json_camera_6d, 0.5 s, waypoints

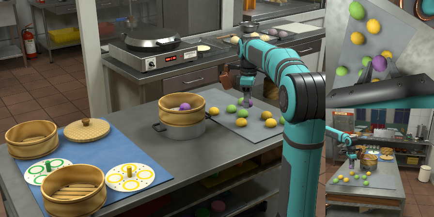R 336 -23 1546, 5 91 42, -33 41 -85, 40. Base. Camera 736, -4 -91 -42
{"arm": {"position": [0.336, -0.023, 1.546], "rotation": [0.942, 0.099, -0.319, -0.331, 0.407, -0.851], "gripper": 0.040}, "base": [0.000, 0.000, 0.000]}

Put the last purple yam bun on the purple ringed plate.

{"arm": {"position": [0.143, -0.075, 1.518], "rotation": [0.948, 0.098, -0.304, -0.316, 0.408, -0.856], "gripper": 0.039}, "base": [0.000, 0.000, 0.000]}
